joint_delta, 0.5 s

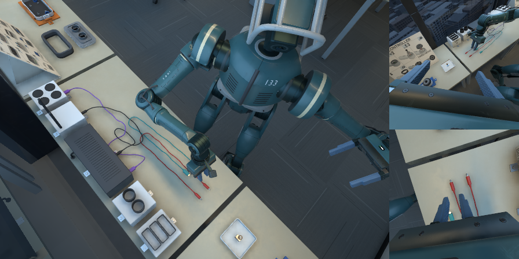R joints 57 23 -65 106 -118 89 4, 429 0 87, 11 29 -95, 93 -36 0, 24. L joints -11 69 69 122 -59 95 -37, 306 359 403, 57 -60 -56, -82 -45 -35, 110. Torso joints 330. Base. Camera 760 -4 1038, -46 -11 -88, -45 88 12

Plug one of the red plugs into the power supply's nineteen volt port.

R491480481464490473460500
